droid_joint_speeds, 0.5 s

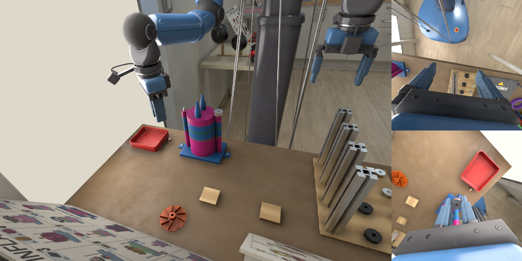R joints 11 -3 102 0 -100 -148, 411 -280 153, -1 0 -100, -68 -73 0, 23. L joints -19 -35 137 0 -102 19, 213 171 213, 0 0 -100, 0 100 0, 94. Torso joints 822. Base. Camera 830 22 462, -73 -33 -60, -36 93 -8

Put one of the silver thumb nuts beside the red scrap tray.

[0.29, 0.41, -0.93, 0.01, 0.51, 0.85, 0.79, 0.00, 0.00, 0.00, 0.00, 0.00, 0.00, 0.00, 0.000, 0.000, 0.000, 0.000]
